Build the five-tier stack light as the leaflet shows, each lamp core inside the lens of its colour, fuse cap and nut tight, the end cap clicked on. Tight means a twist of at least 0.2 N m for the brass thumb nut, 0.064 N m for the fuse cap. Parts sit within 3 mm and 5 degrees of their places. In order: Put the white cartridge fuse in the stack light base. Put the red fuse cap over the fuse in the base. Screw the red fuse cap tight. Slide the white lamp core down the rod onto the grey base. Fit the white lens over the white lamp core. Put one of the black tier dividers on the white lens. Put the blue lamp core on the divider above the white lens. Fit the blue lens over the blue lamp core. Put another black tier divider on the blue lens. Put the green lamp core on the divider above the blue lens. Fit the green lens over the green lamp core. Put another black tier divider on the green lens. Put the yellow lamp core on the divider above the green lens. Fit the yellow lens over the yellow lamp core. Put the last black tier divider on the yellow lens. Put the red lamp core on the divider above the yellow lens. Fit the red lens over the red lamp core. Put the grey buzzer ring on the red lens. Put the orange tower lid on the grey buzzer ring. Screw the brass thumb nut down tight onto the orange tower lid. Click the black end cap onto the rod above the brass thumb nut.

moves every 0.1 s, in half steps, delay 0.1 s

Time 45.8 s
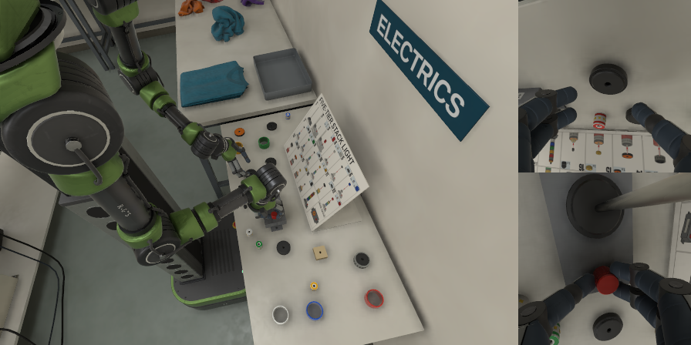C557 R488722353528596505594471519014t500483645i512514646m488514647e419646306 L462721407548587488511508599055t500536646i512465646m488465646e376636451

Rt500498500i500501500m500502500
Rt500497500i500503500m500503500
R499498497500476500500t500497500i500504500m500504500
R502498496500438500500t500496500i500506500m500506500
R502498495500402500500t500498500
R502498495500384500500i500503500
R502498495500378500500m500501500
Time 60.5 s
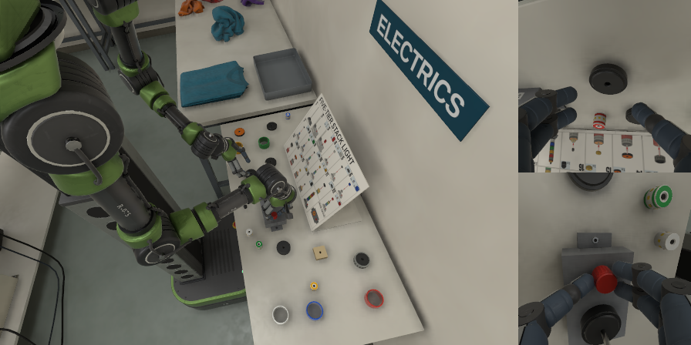C557 R489722353471596495406471482017t500480645i512515646m488515646e419646306 L462721407548587487511508599055t500536646i512465646m488465646e376636451

R499500493500620500500i500496500m500498500
R498500495498624499500t500506499i500497499m500497499
R500500496498624499500t500512496i500494497m500493497
R499500497498624499500t500516494i500491496m500488495
R497500497500624500500
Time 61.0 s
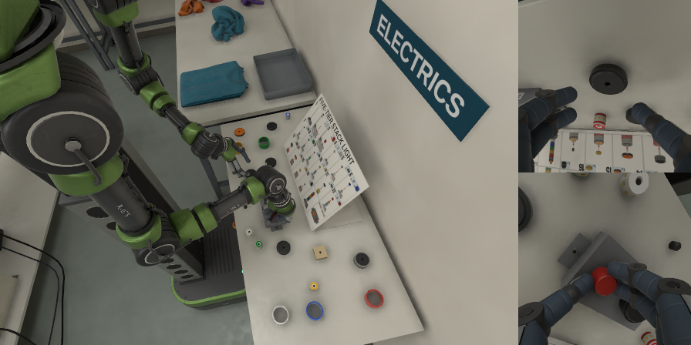C557 R489722353478596520428470563013t500483644i512511646m488514646e419646306 L462721407548587488511508599055t500536646i512465646m488465646e376636451

R496498498500624500500t500514495i500490496m500487495
R496498498500624500500
R496498500500622500500
R496498500499622502500
R496498500499622502500
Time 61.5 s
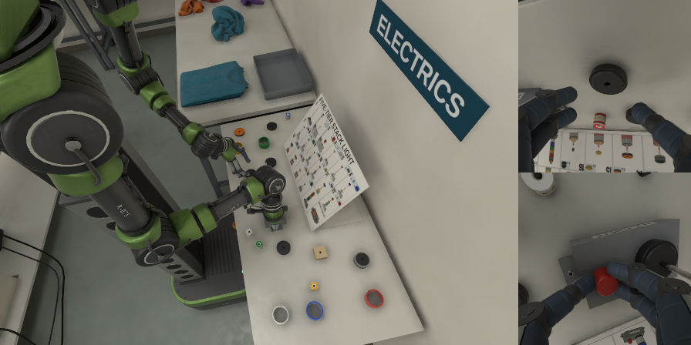C557 R489722352500596530499470596012t500484644i512511646m488514646e418646305 L462720407548587487511508599055t500536646i512465646m488465646e376636451

R496498500499624502500
R497498503500624500500
R497498503502624501500
R497498503502624501500
R497498503502618501500
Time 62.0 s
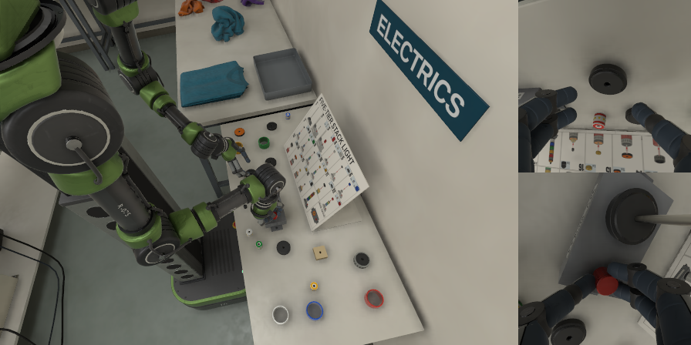C557 R488722353525596515581470551012t500484644i512512646m488514647e419646306 L462721407548587487511508599055t500536646i512465646m488465646e376636451

R497498501502582501500
R498498499502544501500
Rm500486494
hold
hold
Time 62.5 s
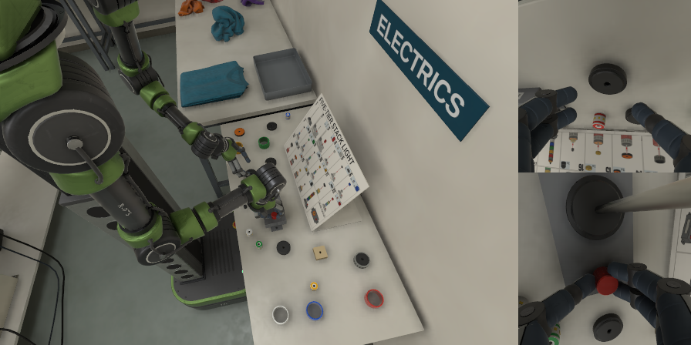C557 R488722353529596505594471518012t500484644i512512646m488514646e419646306 L462721407548587487511508599055t500536646i512465646m488465646e376636451

hold
Rt500506498i500495498m500493497
R499498497500498500500t500501500i500499500m500500501
Rt500499500i500501500m500502500
R499498497502492501500t500497500i500503500m500503500
R500498496503458499500t500496499i500503499m500503499
R502498495503420499500t500497500
R502498495500392500500i500502500m500502500
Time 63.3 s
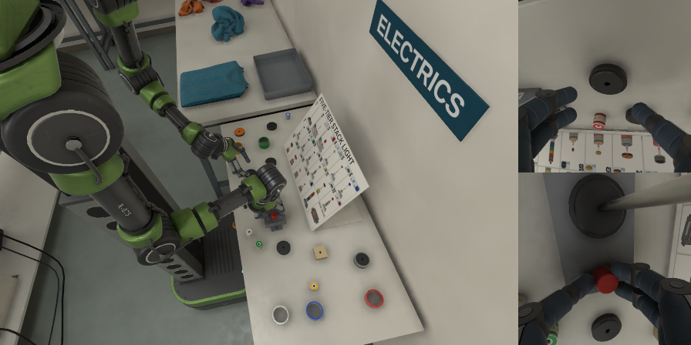C557 R488722353528596509591471531019t500480644i512516646m488517647e419646306 L462721407548587487511508599055t500536646i512465646m488465646e376636451

R502498496500382500500t500501500i500501500
R502498496500380500500i500501500
R502498496500378500500i500502500m500502500
R503498497500378500500t500500501i500503500m500503500
R503500499498378499500t500499501
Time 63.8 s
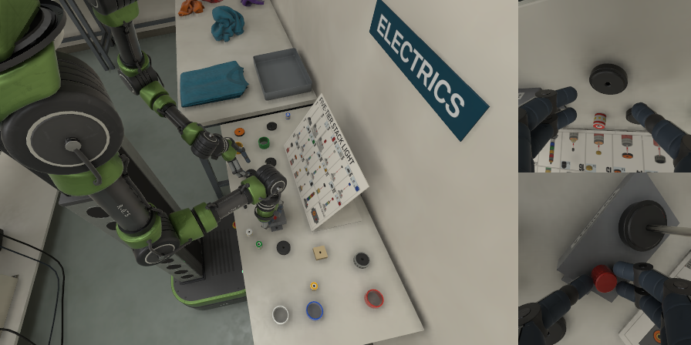C557 R489722353510595528534470589021t500480644i512518646m488519647e419646306 L462721407548587487511508599055t500536646i512465646m488465646e376636451

R503500499498380499500t500498501i500502501
R503500499498386499500
R503498499498420499500
R501498498500458500500i500501500
hold
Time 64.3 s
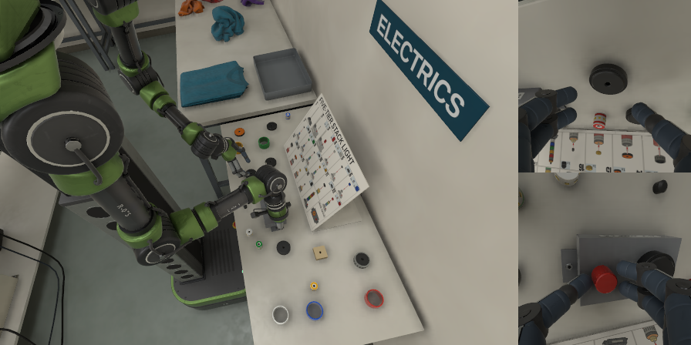C557 R489722353489596527464471588025t500479645i512520647m488521647e419646306 L462721407548587488511508599055t500536646i512465646m488465646e376636451

R498500499
hold
hold
Rt500505500i500495500m500495500
hold
Rt500505500i500495500m500495500
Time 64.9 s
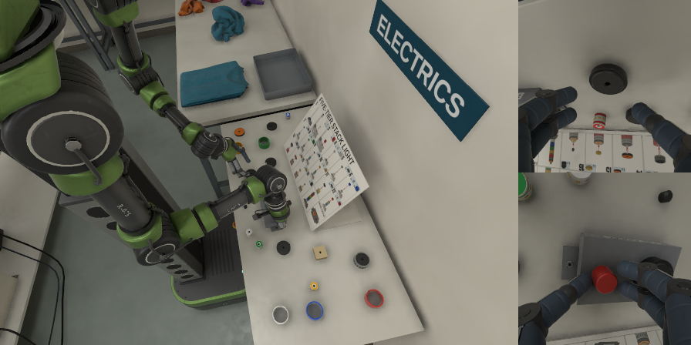C557 R489722353487596526458471586022t500480645i512519647m488520647e419646306 L462721407548587488511508599055t500536646i512465646m488465646e376636451

R498500499500508500500t500499500i500495500m500495500
R496500498500542500500t500499500i500495500m500495500
R494500499500582500500i500495500m500495500
R494500499498610499500t500504499i500498499m500498499
R494500499498622499500t500510496i500495497m500494497
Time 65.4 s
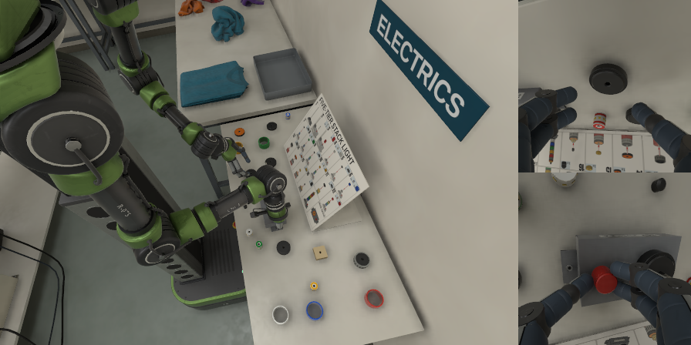C557 R489722353493596529478470593017t500480646i512514647m488515647e419646306 L462721407548587488511508599055t500536646i512465646m488465646e376636451

R494502499500624500500t500516493i500492496m500490495
R494500499500618500500t500517493i500491496m500488495
R497500501500582500500t500515494m500487495
R500498500500544500500t500513495m500486494
Rm500485494
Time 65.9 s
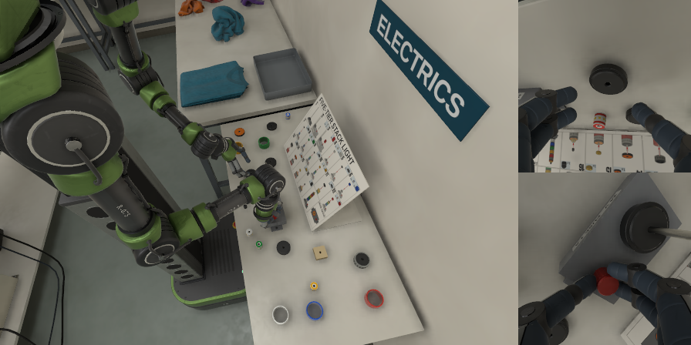C557 R488722353518596523557471577011t500485644i512511645m488515647e419646305 L462720407548587488511508599055t500536646i512465646m488465646e376636451

hold
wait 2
Rt500506498i500496498m500492497
R503496499500498500500t500499500i500499500m500499500
R501492498t500498500i500502500m500502500
R498484499t500498500i500503500m500503500
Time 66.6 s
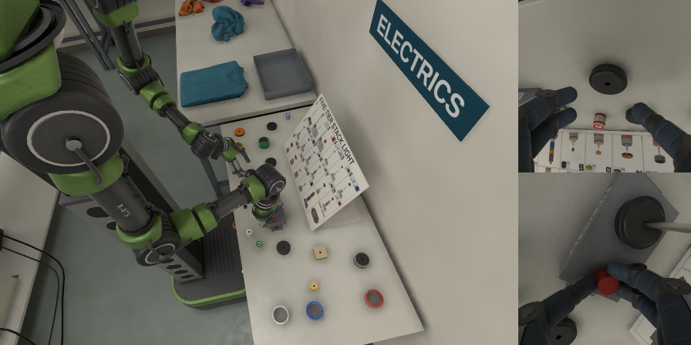C557 R488722353518596522560471575012t500484644i512512645m488516647e419646306 L462720407548587487511508599055t500536646i512465646m488465646e376636451

R495468496t500497500i500504500m500504500
R493458492498496499500t500492500i500510500m500508499
R487468481492486494500t500492501i500510501
R478484472484474491500t500495501
R472500465480466486500t500498501m500502500
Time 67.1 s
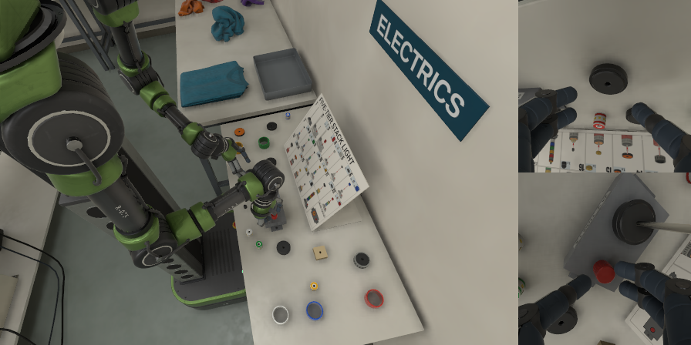C557 R487716351519596520556472578030t500476645i512522646m488524646e416646303 L462721407548587487511508599055t500536646i512465646m488465646e376636451

R469506466481462485500i500502500
R468510468481462483500t500499500
R466512469481462483500i500501500
R460514471482462481500
R457514474483462479500
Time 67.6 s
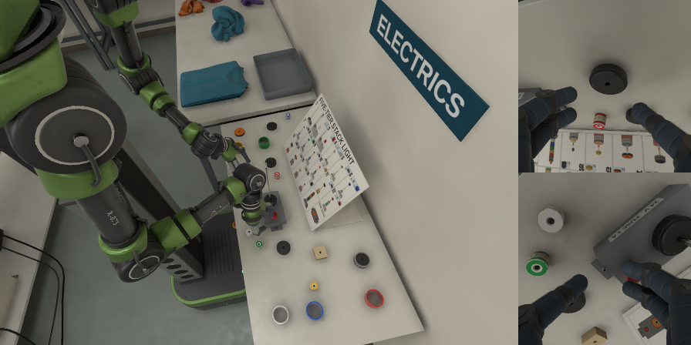C557 R480718344526596513529480594034t500474645i512524646m488525646e410643293 L462720407548587487511508599055t500536646i512465646m488465646e376636451

R453514478484464477500
R450514484486464478500
R444510492488462477500
R440506497490464478500
R440500497493470481500
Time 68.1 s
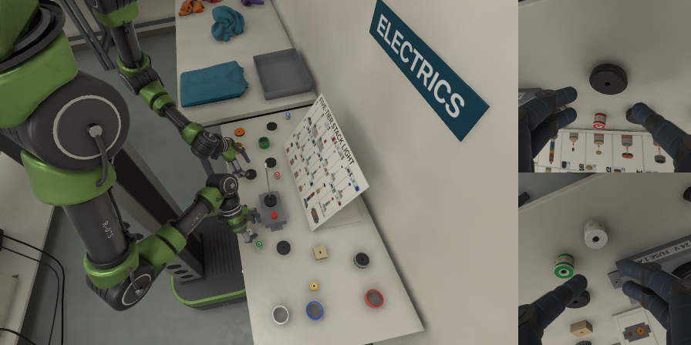C557 R469720340538592511499489599034t500474645i512525646m488525646e413639277 L462720407548587488511508599055t500536646i512465646m488465646e376636451

R443496494495480487500
R461496493497488492500
hold
hold
hold
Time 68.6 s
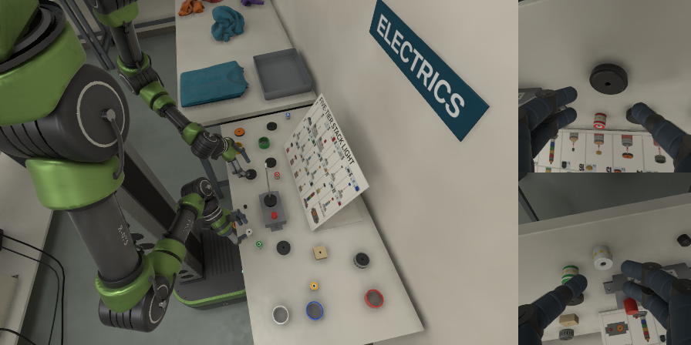C557 R461720339545588513486493599034t500474645i512525646m488525646e423637270 L462720407548587488511508599055t500536646i512465646m488465646e376636451

R498500499
hold
R504506500t500501500i500499500m500499500
R514516502t500504499i500496499m500497499
R521530503t500501500i500499500m500499500
R521540503t500504499i500497499m500497499
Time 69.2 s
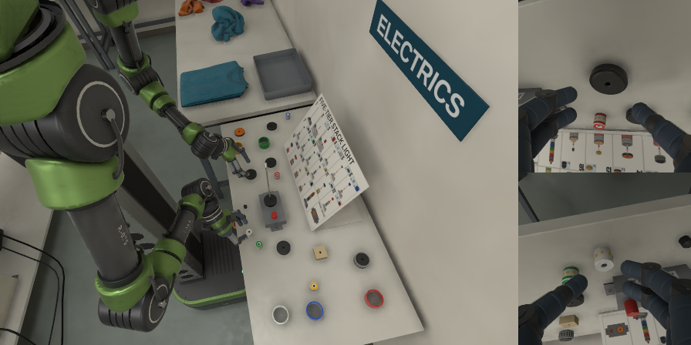C557 R461721339544589513486493599032t500475645i512524646m488524646e422637271 L462720407548587488511508599055t500536646i512465646m488465646e376636451

R514544502t500500501i500500501m500500501
R508542502t500504499i500497499m500497499
R504532500t500500501i500500501m500500501
Rt500499500i500501500
Rt500498501
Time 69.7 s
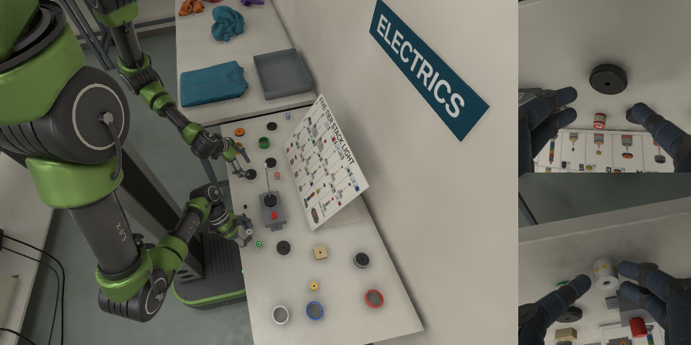C557 R464730340544589513486493599026t500478645i512521646m488522646e420639275 L462720407548587488511508599055t500536646i512465646m488465646e376636451

hold
R498500499
hold
Rt500504500i500496500m500495500
Rt500505500
Rt500505500i500496500m500494500
Rt500505500i500496500m500494500
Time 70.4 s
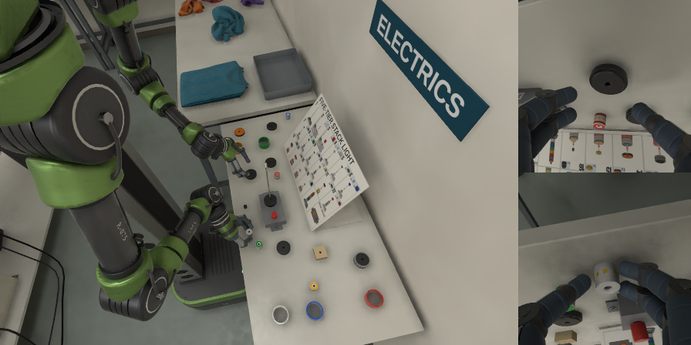C557 R464730340544589513486493599024t500479646i512521646m488520647e420639276 L462720407548587488511508599055t500536646i512465646m488465646e376636451

Rt500505500i500496500m500494500
Rt500505500i500496500m500494500
Rt500502499i500499500m500498499
Rt500505498i500497499m500496498
R500496500m500495497
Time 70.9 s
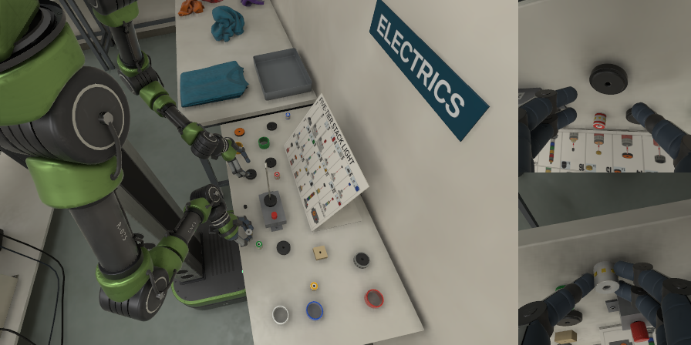C557 R464730340544589513486493599017t500482646i512518647m488516648e420639276 L462720407548587488511508599055t500536646i512465646m488465646e376636451

R500480500t500506498i500496499m500494498
R500456500500498500500
R503426503500494504500m500495499
R508400510498488508500
R514382517498482514500
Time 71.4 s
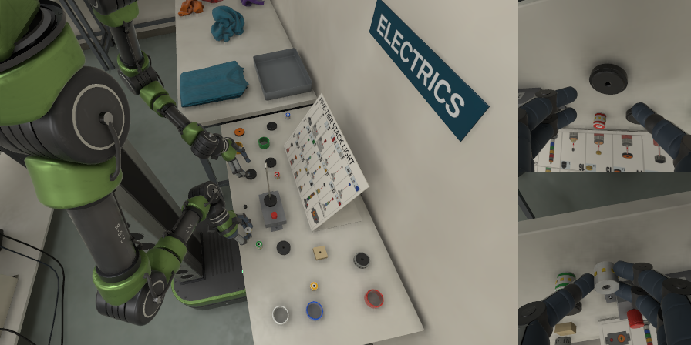C557 R465724340544589514484492598016t500483646i512517647m488515647e419638273 L462720407548587488511508599055t500536646i512465646m488465646e376636451

R518374524497474516500
R521372525495470515500
R524372529495468515500
R527374532495466511500
R528374535498466505500
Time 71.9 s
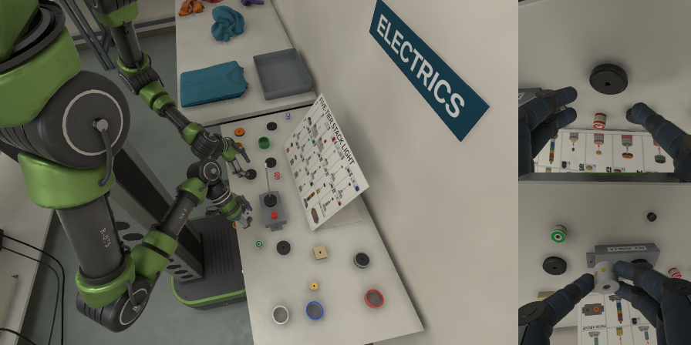C557 R469695346528594519465492593016t500483646i512517647m488515647e410637274 L462720407548587488511508599055t500536646i512465646m488465646e376636451

R529376537500466500500
R530378540502466496500
R534382546504466491500
R538390552507468490500
R545404560508472488500
